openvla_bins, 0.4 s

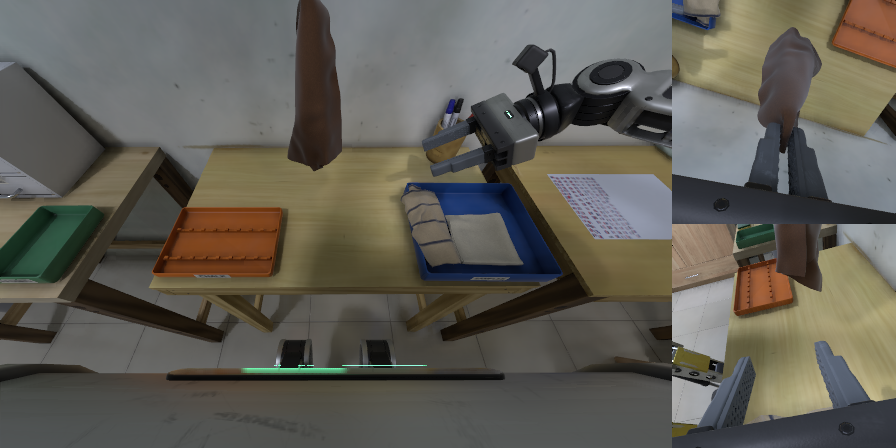R 168 -117 383, -87 27 41, 0 -83 56, 55. L -36 -284 254, 1 40 92, -100 8 -3, 9. Base. Head 0 56. Camera 446, 0 -56 -83

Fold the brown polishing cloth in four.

125 129 131 128 125 130 128 129 127 128 128 132 136 11 128 128 128 128 128
